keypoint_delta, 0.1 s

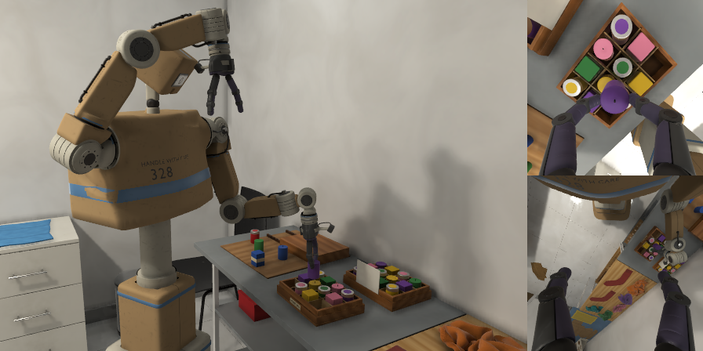R -105 72 1244, 12 99 -7, 50 0 87, 126, tips 0 -74 146, 0 74 147. L 187 624 1467, 13 99 -4, -31 1 -95, 37, tips 0 27 146, 0 -27 146. Base. Camera 781, 0 21 98, 100 -1 0

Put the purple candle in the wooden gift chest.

R500500500500500500500500500 L507502445505499513497500485t500478492i500533487 B500500500
